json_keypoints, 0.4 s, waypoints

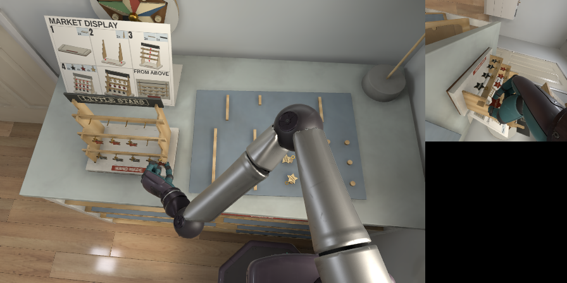R 387 443 124, 89 3 -46, -2 100 1, 8, tips 16 30 124, 16 62 126, 7 45 67, -10 42 59, -21 41 53. Base. Camera 122 230 988, 38 7 -92, 9 -100 -4
{"arm": {"points": [280.6, 439.6, 178.9, 387.6, 428.8, 123.8, 387.0, 456.8, 124.2], "thumb": [16.1, 30.3, 124.2], "index": [15.6, 62.0, 125.6], "middle": [6.5, 44.5, 66.5], "ring": [-9.7, 41.7, 58.8], "little": [-21.3, 40.8, 53.2]}, "base": [0.0, 0.0, 0.000]}

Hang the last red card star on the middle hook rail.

{"arm": {"points": [307.5, 491.6, 158.8, 420.3, 484.3, 117.4, 420.1, 504.3, 118.0], "thumb": [16.9, 37.2, 122.4], "index": [16.6, 54.8, 123.7], "middle": [6.5, 44.5, 66.4], "ring": [-9.8, 41.9, 58.5], "little": [-20.9, 40.8, 53.2]}, "base": [0.0, 0.1, 0.000]}
